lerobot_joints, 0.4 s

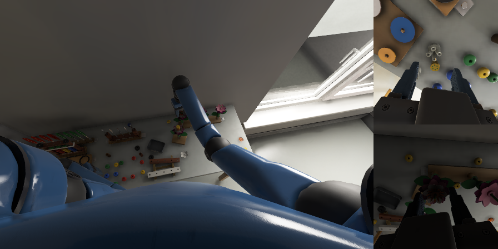R joints -30 33 72 0 -105 2, 552 53 162, 0 0 -100, 47 -88 0, 49. L joints 68 -8 106 0 -99 -24, 197 502 49, 0 0 -100, 69 -72 0, 63. Torso joints 765. Base. Head 3 62. Camera 95 3 869, 47 2 -88, 5 -100 0
{"right_j1.pos": -29.6, "right_j2.pos": 32.7, "right_j3.pos": 72.1, "right_j4.pos": 0.1, "right_j5.pos": -104.8, "right_j6.pos": 1.5, "right_grip.pos": 52, "left_j1.pos": 67.7, "left_j2.pos": -7.5, "left_j3.pos": 106.2, "left_j4.pos": 0.0, "left_j5.pos": -98.7, "left_j6.pos": -24.1, "left_grip.pos": 67, "t1.pos": 765.1, "forward.pos": 0.0, "left.pos": 0.0, "turn_left.pos": 0.0, "pan.pos": 2.9, "tilt.pos": 61.7}

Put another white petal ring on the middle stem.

{"right_j1.pos": -30.0, "right_j2.pos": 26.9, "right_j3.pos": 88.9, "right_j4.pos": 0.1, "right_j5.pos": -113.5, "right_j6.pos": 12.8, "right_grip.pos": 52, "left_j1.pos": 67.7, "left_j2.pos": -7.5, "left_j3.pos": 106.2, "left_j4.pos": 0.0, "left_j5.pos": -98.7, "left_j6.pos": -24.1, "left_grip.pos": 67, "t1.pos": 765.0, "forward.pos": 0.0, "left.pos": -0.1, "turn_left.pos": 0.0, "pan.pos": 2.8, "tilt.pos": 61.7}
